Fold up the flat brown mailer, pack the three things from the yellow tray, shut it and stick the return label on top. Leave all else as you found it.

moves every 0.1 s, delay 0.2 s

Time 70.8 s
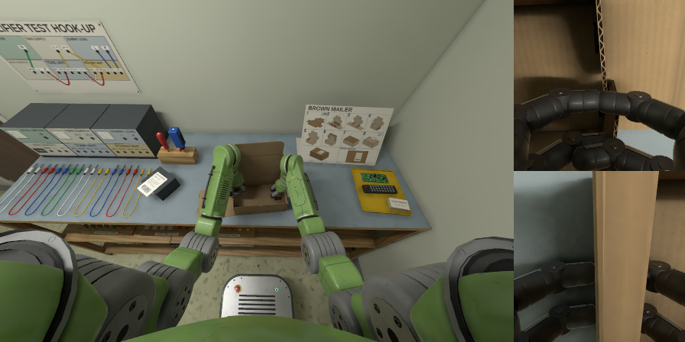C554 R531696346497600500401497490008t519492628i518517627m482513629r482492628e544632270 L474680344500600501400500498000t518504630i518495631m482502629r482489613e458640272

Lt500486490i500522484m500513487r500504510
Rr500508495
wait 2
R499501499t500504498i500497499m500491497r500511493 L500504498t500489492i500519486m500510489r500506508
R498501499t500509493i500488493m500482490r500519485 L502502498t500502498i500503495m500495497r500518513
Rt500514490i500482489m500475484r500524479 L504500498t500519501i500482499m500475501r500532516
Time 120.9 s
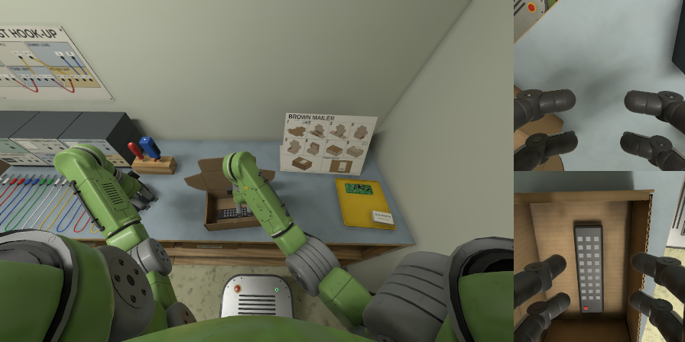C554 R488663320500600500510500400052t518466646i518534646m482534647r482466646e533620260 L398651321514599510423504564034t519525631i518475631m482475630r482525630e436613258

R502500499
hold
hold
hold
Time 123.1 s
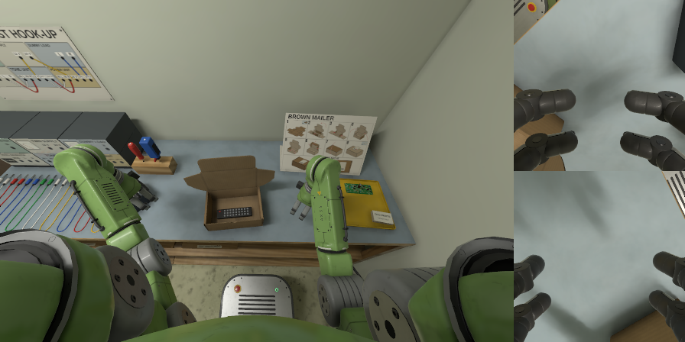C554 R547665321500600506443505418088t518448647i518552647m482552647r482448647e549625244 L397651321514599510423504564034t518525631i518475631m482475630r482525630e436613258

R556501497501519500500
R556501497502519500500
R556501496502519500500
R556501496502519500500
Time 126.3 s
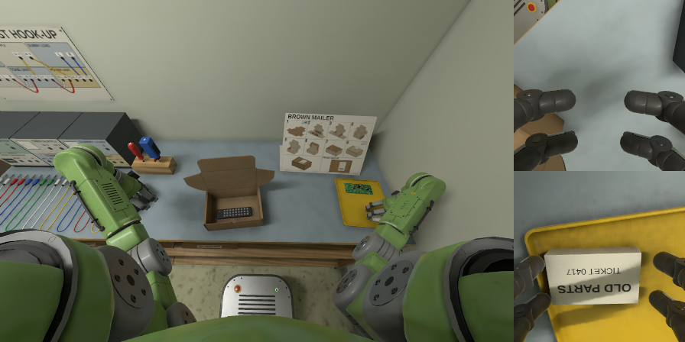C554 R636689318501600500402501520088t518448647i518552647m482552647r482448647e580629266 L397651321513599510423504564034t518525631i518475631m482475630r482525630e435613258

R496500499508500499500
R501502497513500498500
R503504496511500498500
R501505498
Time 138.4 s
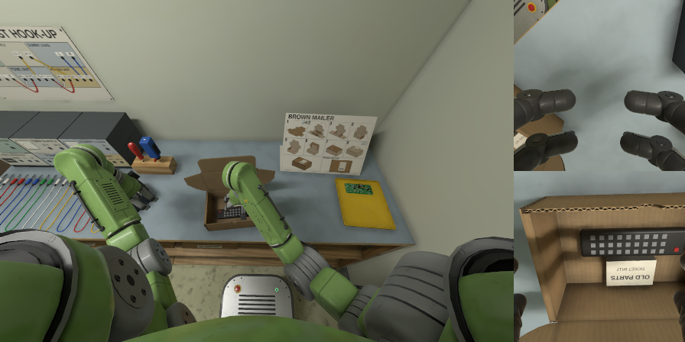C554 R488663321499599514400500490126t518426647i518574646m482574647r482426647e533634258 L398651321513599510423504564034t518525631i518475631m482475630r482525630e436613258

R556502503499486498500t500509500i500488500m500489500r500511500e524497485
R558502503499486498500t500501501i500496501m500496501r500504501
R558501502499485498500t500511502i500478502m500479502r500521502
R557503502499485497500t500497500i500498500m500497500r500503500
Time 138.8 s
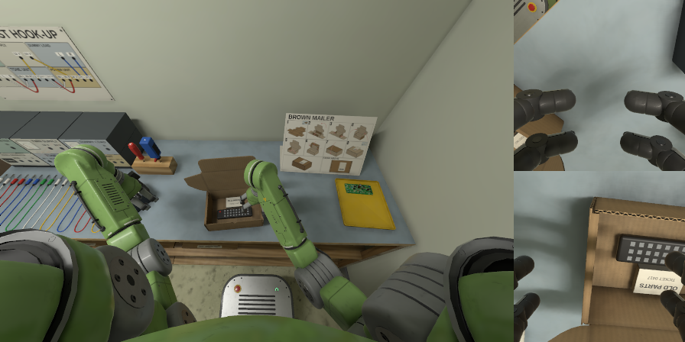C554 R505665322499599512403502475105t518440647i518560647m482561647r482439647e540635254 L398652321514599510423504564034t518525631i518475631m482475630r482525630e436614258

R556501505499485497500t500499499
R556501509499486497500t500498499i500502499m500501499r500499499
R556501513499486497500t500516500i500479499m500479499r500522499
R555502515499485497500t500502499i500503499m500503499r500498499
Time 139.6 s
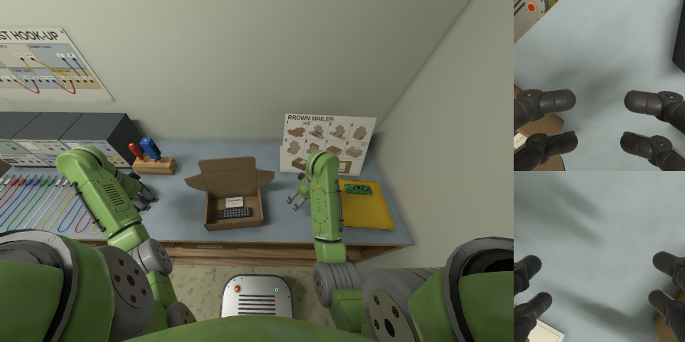C554 R550667330498600508422504437095t518444647i518555647m482554647r482446647e549631252 L397652321514599510423504564034t518525631i518475631m482475630r482525630e436614258

R554502518499485497500
R554501518499485498500
R555501517499485498500
R555501517500485498500
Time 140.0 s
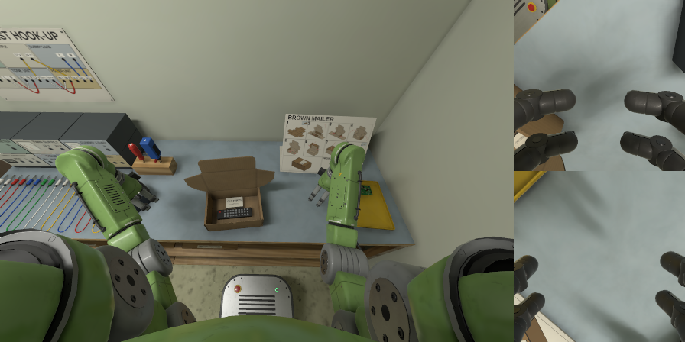C554 R572668338499600505437504422099t518442646i518558647m482558647r482442647e554628261 L397652321513599510423504564034t518525631i518475631m482475630r482525630e436614258

R555501518500485498500
R554501518499486499500
R554500518499486498500
R554501518500485498500
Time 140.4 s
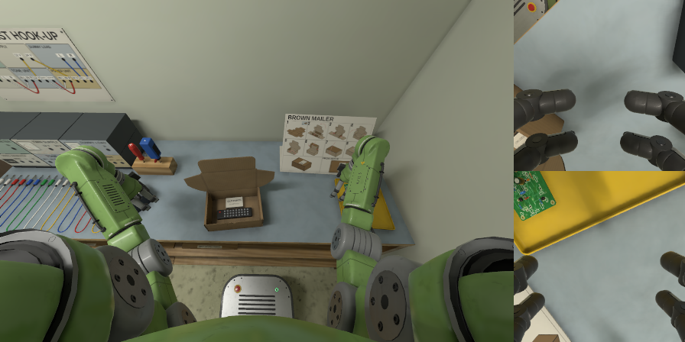C554 R594669345499600503455503411099t518442646i518558647m482558647r482442647e563623272 L397652321513599510423504564034t518525631i518475631m482475630r482525630e436614258

R554502518500485499500
R553505517500485499500
R543517514500485498500
R531527510500486498500
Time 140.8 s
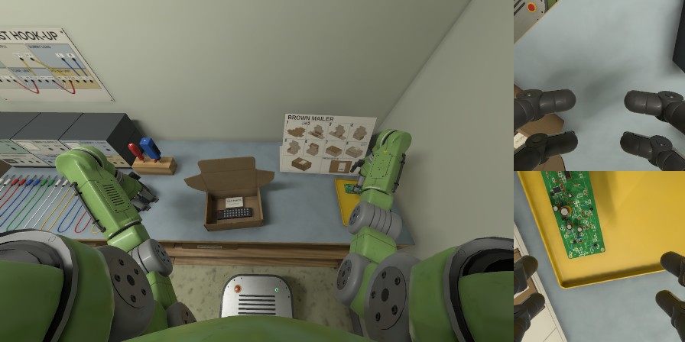C554 R616670352499600501475501403099t518442646i518558647m482558647r482442647e576616284 L397652321513599510423504564034t518525631i518475631m482475630r482525630e435614258

R516521505500491499500
hold
hold
hold
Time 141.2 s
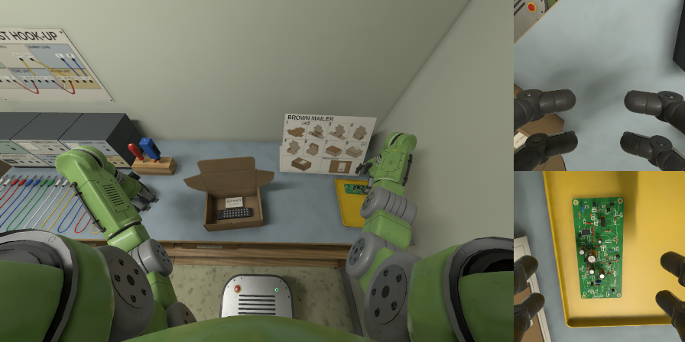C554 R627679355499600499491499400099t518442646i518558647m482558647r482442647e584610291 L397652321513599510423504564034t518525631i518475631m482475630r482525630e435614258

R499499499
hold
R499500500
hold
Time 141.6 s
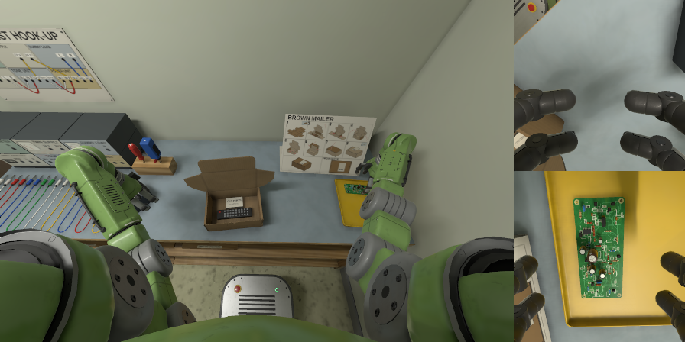C554 R627678356500600500491500400099t518442646i518558647m482558647r482442647e585611291 L397652321513599510423504564034t518525631i518475631m482475630r482525630e436614258

hold
R499499498
hold
R499501496
R500510485497500500500
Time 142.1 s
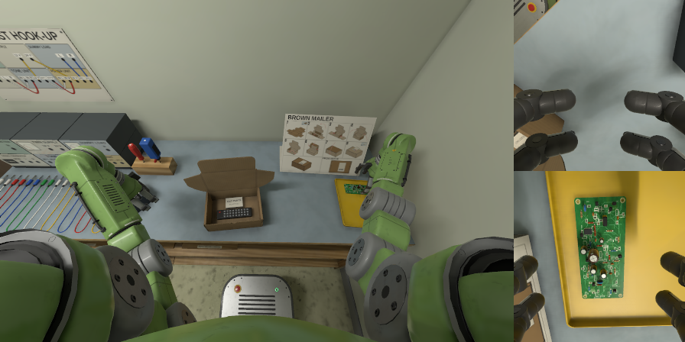C554 R627679356500600500491500400099t518442646i518558647m482558647r482442647e584611291 L397652321513599510423504564034t518525631i518475631m482475630r482525630e435614258

R500520473494500500500
R499526477
R500524490
R500518498
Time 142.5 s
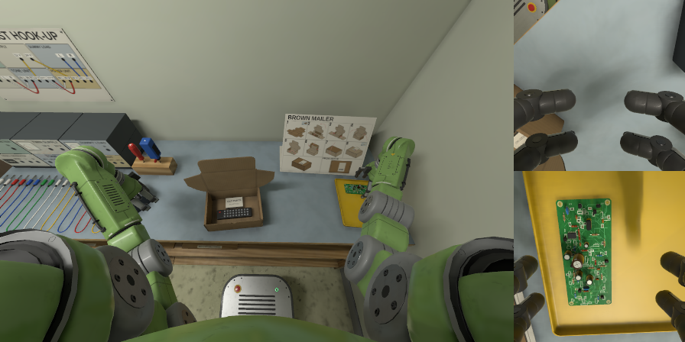C554 R627683350500600496491496401099t518442646i518558647m482558647r482442647e584613289 L397652321513599510423504564034t518525631i518475631m482475630r482525630e435614258

R500511500
R499506499
R499502498
R499500495
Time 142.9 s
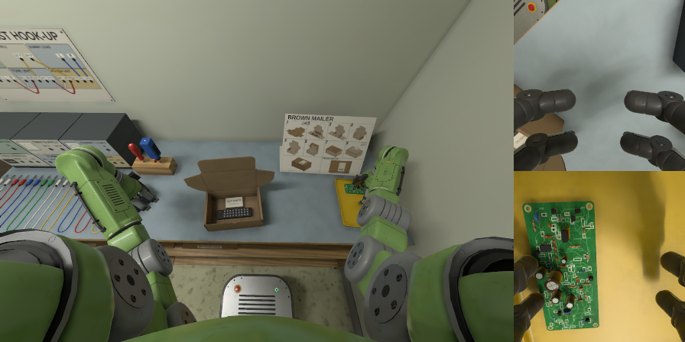C554 R627691348499600495491495401099t518442646i518558647m482558647r482442647e584616288 L397652321513599510423504564034t518525631i518475631m482475630r482525630e435614258

R499500492
R499500488
R499500485
R498500485
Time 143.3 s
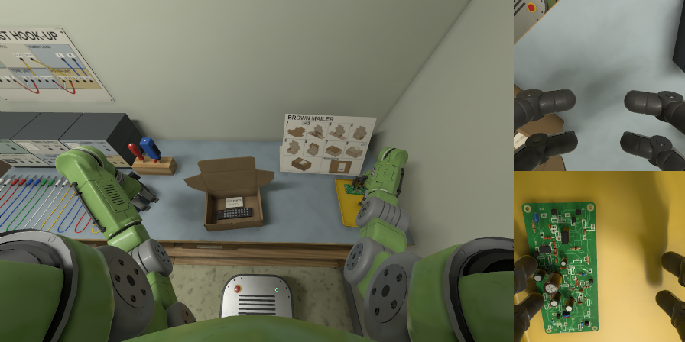C554 R627691347500600495491495401100t518442646i518558647m482558647r482442647e583617287 L397652321513599510423504564034t518525631i518475631m482475630r482525630e435614258

R498500486r500501500
R498500489
R499499492
R500493495
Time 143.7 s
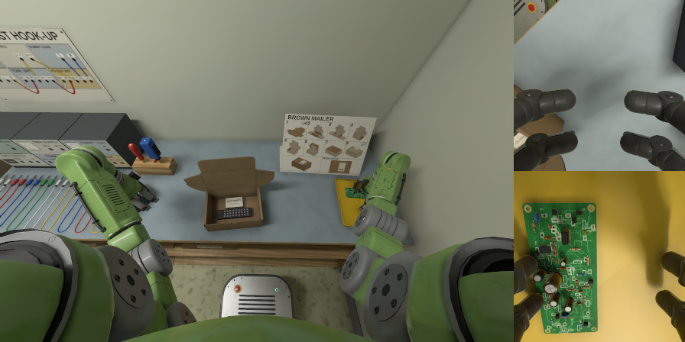C554 R626692341500600496491496401100t518442646i518558647m482558647r482441647e581620282 L397652321513599510423504564034t518525631i518475631m482475630r482525630e435614258

R500488498r500501500
R500489500
R499495499
hold
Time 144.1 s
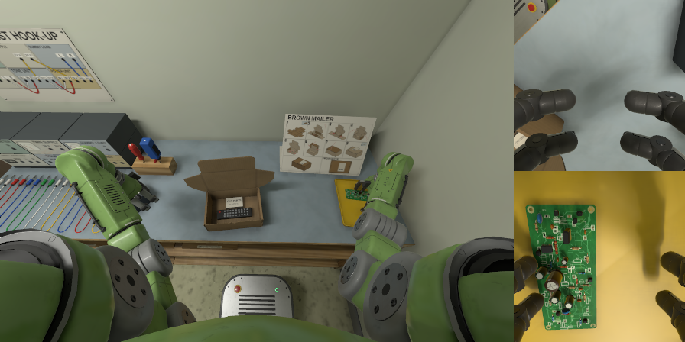C554 R626689339500600495491495401100t518442646i518558647m482558647r482442647e580621280 L397652321513599510423504564034t518525631i518475631m482475630r482525630e435614258

hold
R500492499t500503500i500497500m500497500r500503500
R500486499501500500500t500508500i500492500m500491500r500509500
R500483501502500500500t500512500i500488500m500488500r500512500
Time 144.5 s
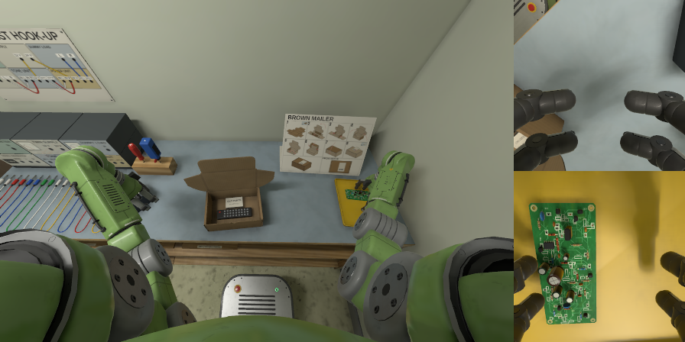C554 R626688339500600495491495401100t518442646i518558647m482558647r482442647e580620280 L397652321513599510423504564034t518525631i518475631m482475630r482525630e435614258

R500484503502500500500i500488499m500488498r500512498
R500487508502500500500t500506501i500488494m500488493r500512493
R501490513502500500500t500504499i500488489m500489489r500511489
R501494515502500500500t500504496i500494493m500494493r500505493
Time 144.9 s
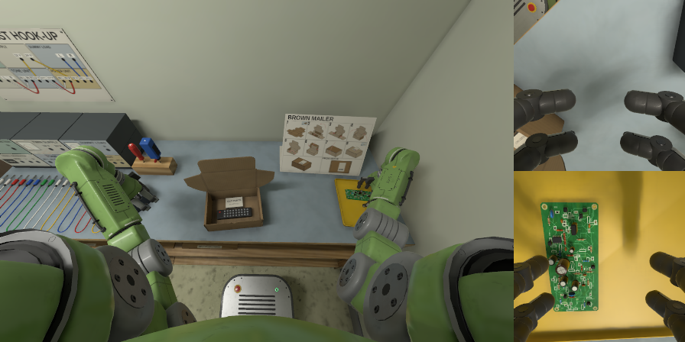C554 R626683340500600497491497400078t518453646i518547646m482547646r482453646e580619280 L397652321513599510423504564034t518525631i518475631m482475630r482525630e435614258

R501496514t500506492i500497494m500497495r500503495
R500499509
Rt500505493
Rt500504498i500497499m500497499r500503499
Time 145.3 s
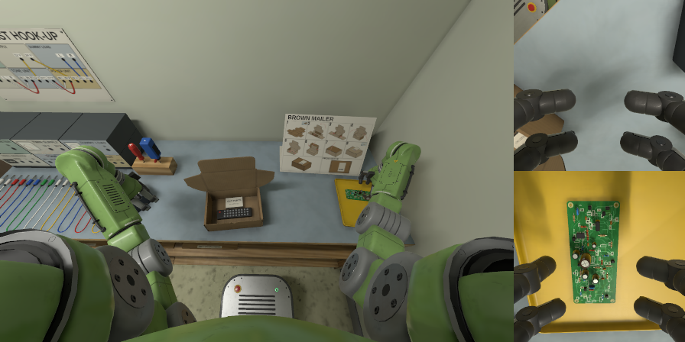C554 R626680345500600499491499400062t518458644i518536638m482536637r482464637e582616284 L397652321513599510423504564034t518525631i518475631m482475630r482525630e435614258

Rt500506501i500491498m500491498r500509498
Rt500501499i500501500m500501500r500499500
Ri500503500
R499506499t500498497i500505501m500505501r500495501
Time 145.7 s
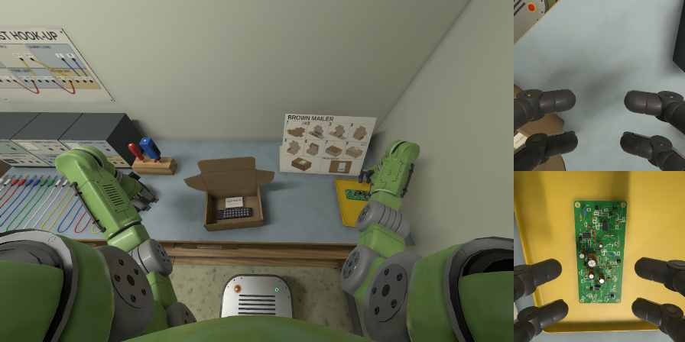C554 R626680347500600499491499400052t518465638i518533635m482533635r482467635e582616284 L397652321513599510423504564034t518525631i518475631m482475630r482525630e435614258

R499518498501502500500
R498528497501503500500
R499532498
R499527499
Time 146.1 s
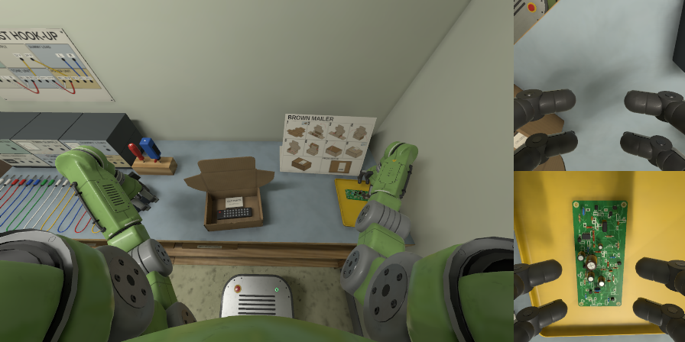C554 R626683347500600500490500401055t518465635i518535635m482535635r482465635e582617284 L397652321513599510423504564034t518525631i518475631m482475630r482525630e435614258

R499520499
R500510499
hold
R499501498
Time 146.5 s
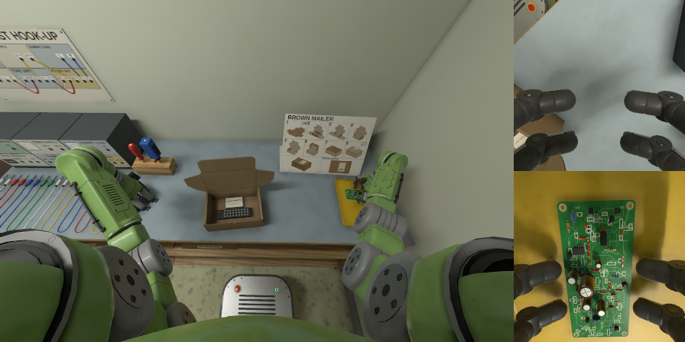C554 R626694347500600500488500401055t518464635i518535635m482535635r482465635e582620284 L397652321513599510423504564034t518525631i518475631m482475630r482525630e435614258

hold
hold
R500502499t500506495i500495495m500495495r500505495
R500504499
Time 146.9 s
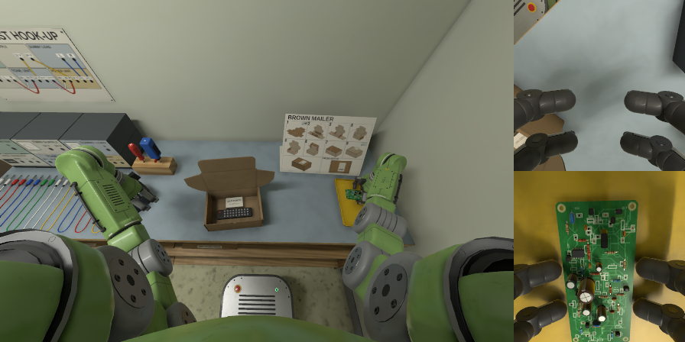C554 R626695347500600500488500401055t518465635i518535635m482535635r482465635e582620284 L397652321513599510423504564034t518525631i518475631m482475630r482525630e436614258

R500504499
Rt500499502i500500501m500500501r500500501
R499502498t500500503i500496500m500496500r500503500
Rt500501502i500495500m500495500r500504500
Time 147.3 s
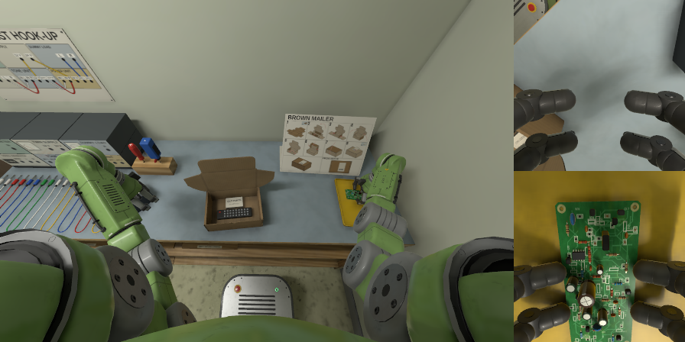C554 R626696347500600500488500401048t518469631i518532631m482532631r482468631e582620285 L397652321513599510423504564034t518525631i518475631m482475630r482525630e435614258

Rt500502501
hold
hold
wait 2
R500499499
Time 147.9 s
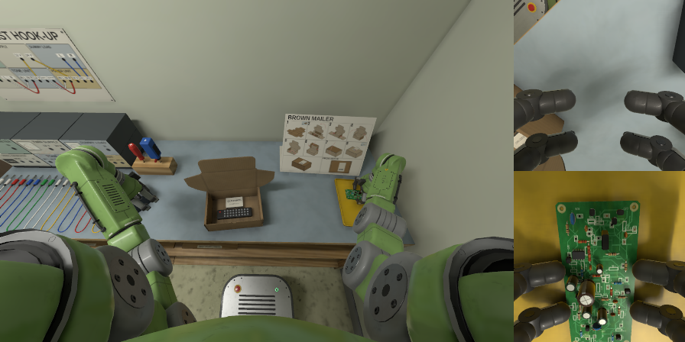C554 R626696347500600501488501401048t518468633i518532632m482532632r482469632e582621285 L397652321513599510423504564034t518525631i518475631m482475630r482525630e436614258

R499496499
R500493499
R500490499
R500488498t500503499
R499488498t500505495i500495497m500495497r500504497
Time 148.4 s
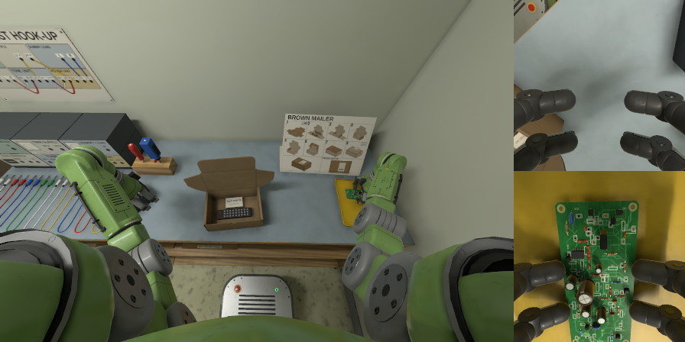C554 R626695347500600500488500401048t518468634i518531632m482531632r482469632e582620284 L397652321513599510423504564034t518525631i518475631m482475630r482525630e435614258

R499486499
R499483499
R499469499
R496456499t500506498i500496499m500497499
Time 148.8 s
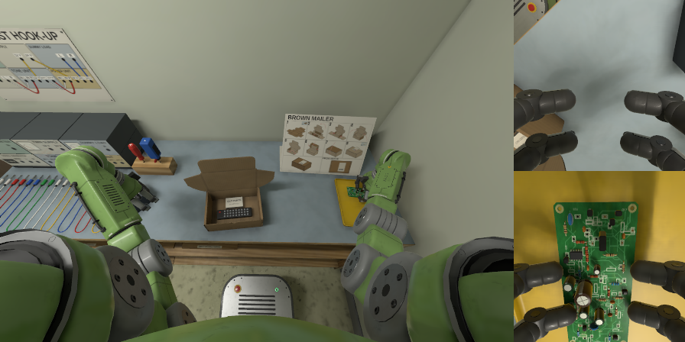C554 R626690347500600500488500401048t518466632i518530631m482530631r482474629e582620284 L397652321513599510423504564034t518525631i518475631m482475630r482525630e435614258

R482455496
R466464491499499500500
R454478487499497500500
R448488487499497501500
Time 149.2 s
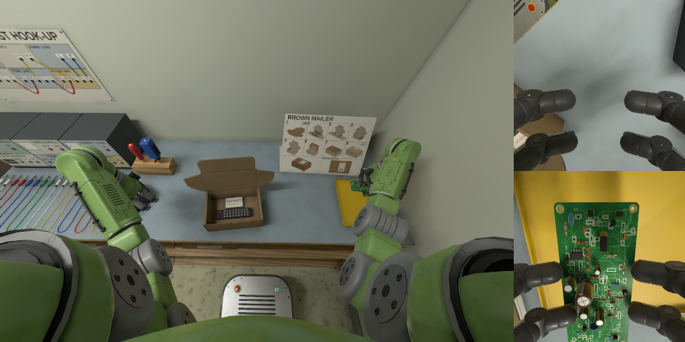C554 R623676346500600501488501401048t518466632i518531631m482530630r482474629e579617282 L397652321513599510423504564034t518525631i518475631m482475630r482525630e435614258

R446495487499497501500
R446497487499497501500
R446498487499496501500
R446498487499496501500
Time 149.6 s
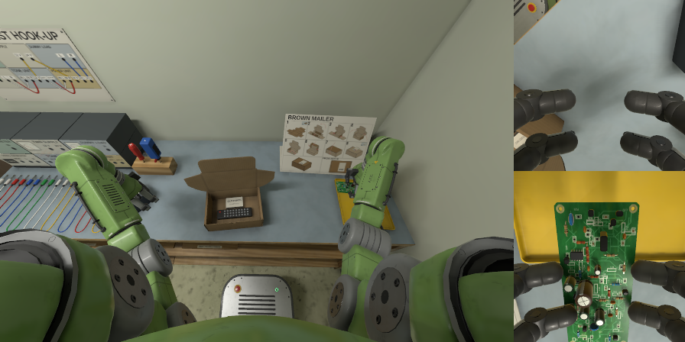C554 R601669341501600501492501400048t518466632i518531631m482530631r482474629e568621274 L397652321513599510423504564034t518525631i518475631m482475630r482525630e436614258

R446498486499496501500
R446498486499497501500
R446498486499497501500
R446498487499497501500
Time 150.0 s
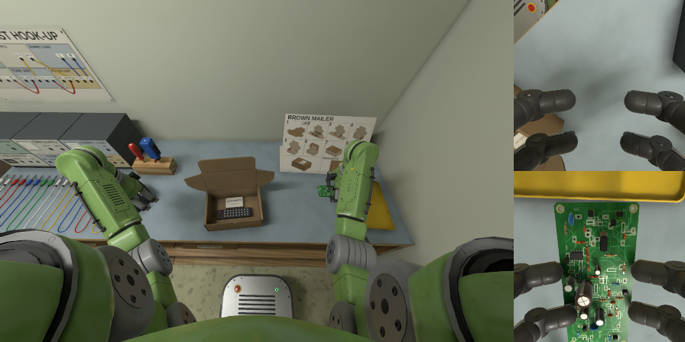C554 R579668336501600501498501400048t518466632i518531631m482530631r482474629e558623265 L397652321513599510423504564034t518525631i518475631m482475630r482525630e436614258

R446498487499496501500
R446498487500496501500
R446498486500497501500
R446498486500497501500
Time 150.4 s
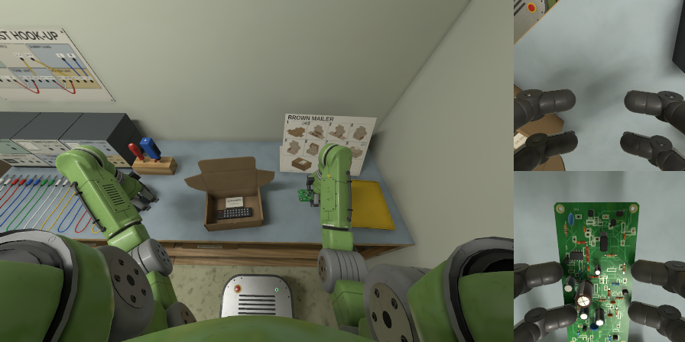C554 R560667332501600500502500400048t518466632i518531631m482530631r482474629e552625258 L397652321513599510423504564034t518525631i518475631m482475630r482525630e436614258

R447498486499496501500
R447498487499496501500
R446498488
R446498489500498501500
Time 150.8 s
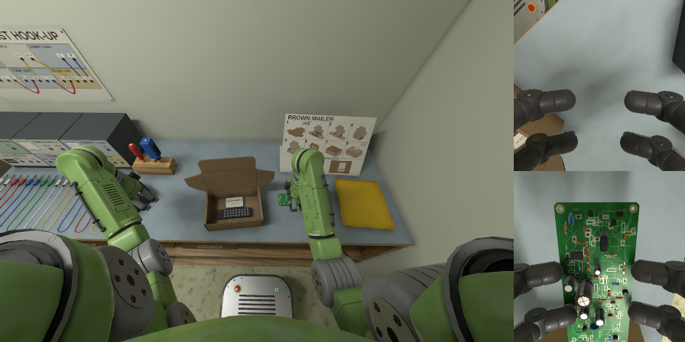C554 R538667327501600500507500400048t518466632i518531631m482530631r482474629e547626253 L397652321513599510423504564034t518525631i518475631m482475630r482525630e436614258

R445498491
R446498492
R446498494
R445499497
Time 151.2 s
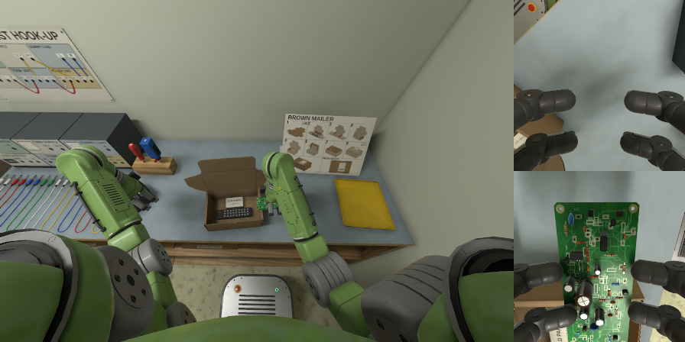C554 R513666322501600500510500400048t518466632i518531631m482530631r482474629e543626254 L397652321513599510423504564034t518525631i518475631m482475630r482525630e436614258

R445503500
R446507503
R447510507
R452511509
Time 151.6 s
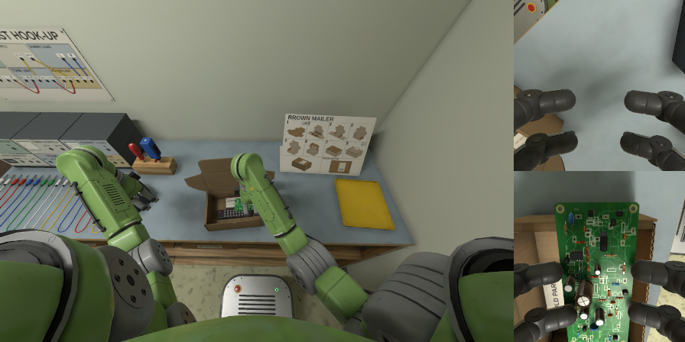C554 R494666322501600500510500400048t518466632i518531631m482530631r482474629e534626261 L397652321513599510423504564034t518525631i518475631m482475630r482525630e436614258

R470508506
hold
R500499499
hold
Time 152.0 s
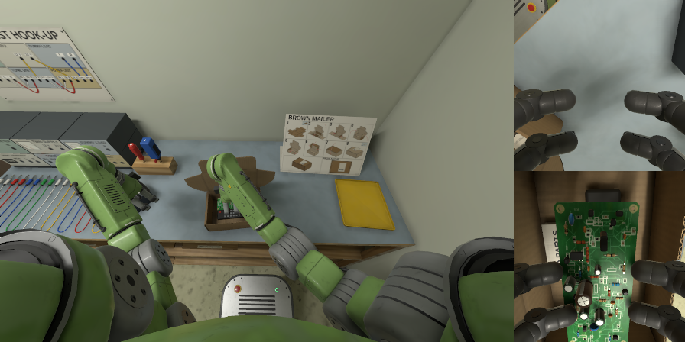C554 R475671325501600499510499400048t518466632i518531631m482530631r482474629e524626268 L398652321513599510423504564034t518525631i518475631m482475630r482525630e437614258

R501499499
hold
R501500500
hold
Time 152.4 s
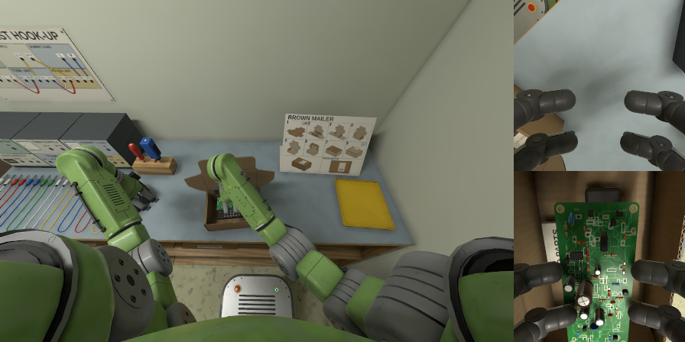C554 R475670325500600500510500400048t518466632i518531631m482530631r482474629e523627268 L398652321513599510423504564034t518525631i518475631m482475630r482525630e436614258

hold
hold
R501517499
R501534499
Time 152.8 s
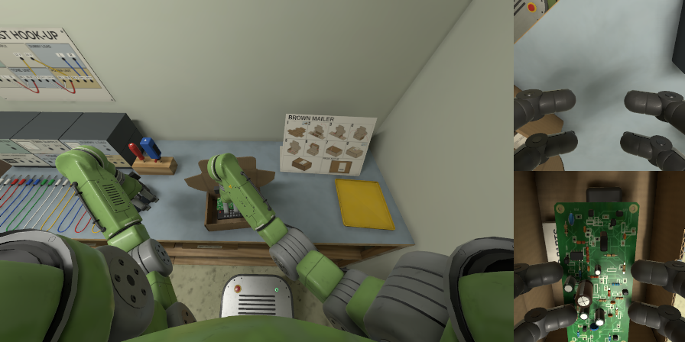C554 R475671325500600500510500400048t518466632i518531631m482530631r482474629e524627268 L398652321514599510423504564034t518525631i518475631m482475630r482525630e436614258

R501543499
R501540500
R501530500m500497499
R501519499
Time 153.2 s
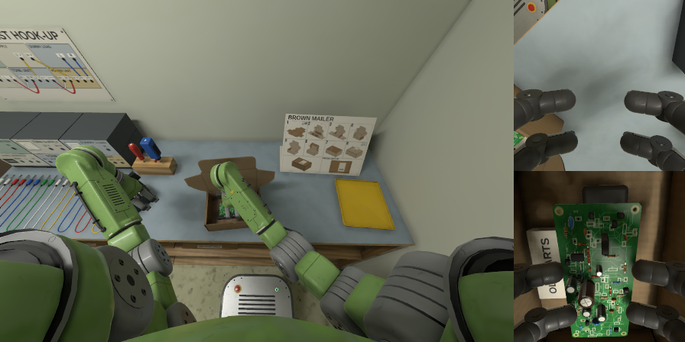C554 R475684325500600499510499400048t518467631i518532631m482528630r482474629e524631267 L398652321513599510423504564034t518525631i518475631m482475630r482525630e436614258

R501509499
R501505498
R501502499t500504499i500493498m500496499r500504500
R501501499t500502501i500499501m500499502r500500502
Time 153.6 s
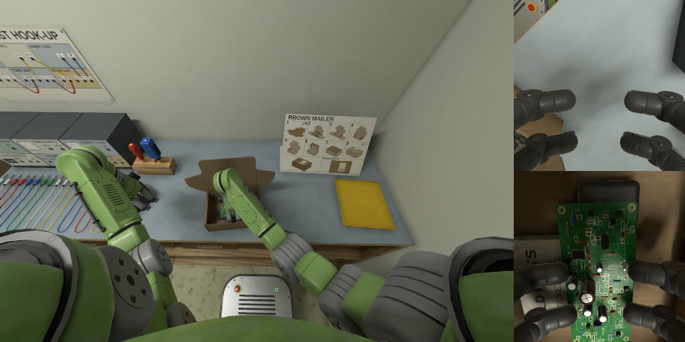C554 R475691325500600500510500400040t518471630i518528630m482526629r482474629e525634267 L398652321513599510423504564034t518525631i518475631m482475630r482525630e436614258

Rt500504501i500496501m500497502r500503502
Rt500504501i500497502m500497502r500503502
Rt500499500i500496501m500495500r500504501
R501499499t500494500i500508500m500508499r500492500
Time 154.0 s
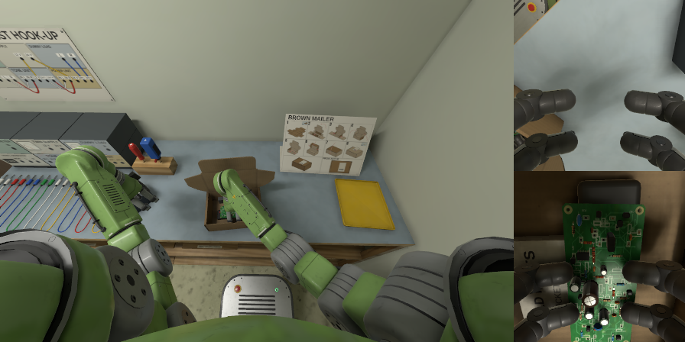C554 R475692325500600500510500400033t518474631i518524630m482524631r482476630e525634267 L398652321513599510423504564034t518525631i518475631m482475630r482525630e436614258

R502499499t500487504i500517506m500517505r500485506
R502498500t500487509i500523510m500519509r500482509
R502498499t500492508i500522511m500511508r500489508
R502499498i500520509
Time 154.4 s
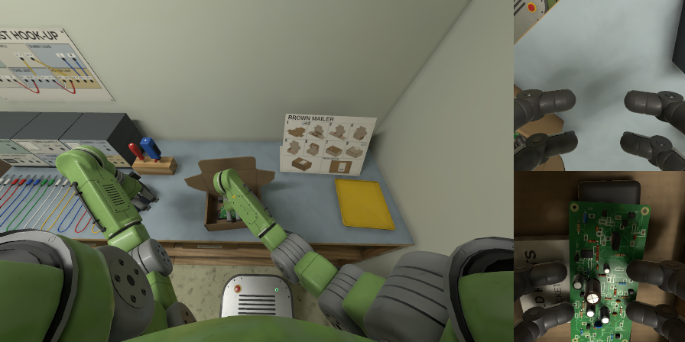C554 R475692325500600500510500400042t518469632i518528631m482529632r482472632e525634267 L398652321513599510423504564034t518525631i518475631m482475630r482525630e436614258

R502500497i500516506r500500501
R501496498i500499501
R501491499t500501499i500491498
R501479500t500500499i500489497m500499500
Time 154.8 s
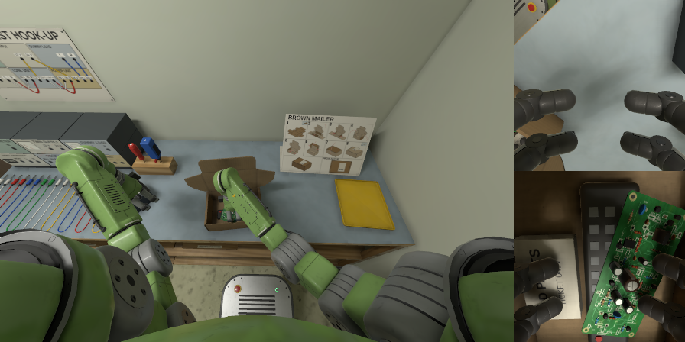C554 R475690325500600500510500400073t518462640i518551643m482540640r482460640e525634267 L398652321513599510423504564034t518525631i518475631m482475630r482525630e436614258

R501461499t500499500
R506450499
R518451498i500498500
R533461498i500499500
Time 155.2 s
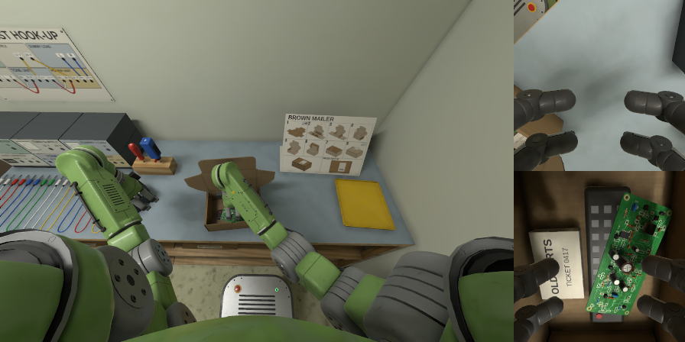C554 R475679325500600500510500400063t518461639i518540640m482539640r482461640e525631267 L398652321513599510423504564034t518525631i518475631m482475630r482525630e436614258

R547474498
R555484499
R558488498
R558488498
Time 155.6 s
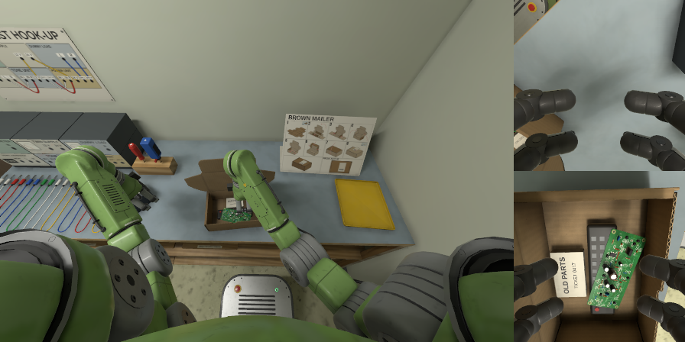C554 R490665325499600501510501400062t518461640i518539640m482539640r482461640e531627265 L398652321514599510423504564034t518525631i518475631m482475630r482525630e436614258

R558488498
R547490498
R526495498
hold
